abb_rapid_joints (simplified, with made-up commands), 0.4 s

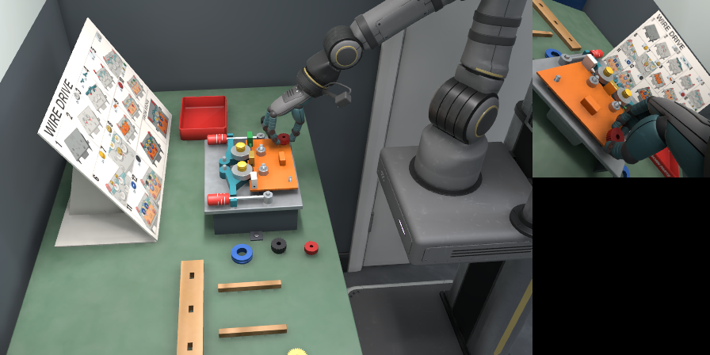R joints -33 -20 -43 140 -16 20 -1, 399 -43 927, 0 -1 -100, 100 4 0, 18, tips 14 24 104, 20 54 105, 5 55 106. Torso joints 484. Base. Camera 507 832 1583, -6 -75 -66, -100 8 0
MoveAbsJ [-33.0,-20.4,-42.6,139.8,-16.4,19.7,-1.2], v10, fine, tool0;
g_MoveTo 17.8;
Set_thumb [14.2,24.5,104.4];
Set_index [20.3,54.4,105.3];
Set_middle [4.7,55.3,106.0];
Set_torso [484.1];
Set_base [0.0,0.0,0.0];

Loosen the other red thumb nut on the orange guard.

MoveAbsJ [-79.4,-49.0,-85.1,119.7,-18.5,50.9,-60.0], v500, fine, tool0;
g_MoveTo 2.7;
Set_thumb [13.0,44.1,97.4];
Set_index [18.6,45.4,102.7];
Set_middle [4.8,44.7,101.4];
Set_base [-0.1,0.0,0.0];
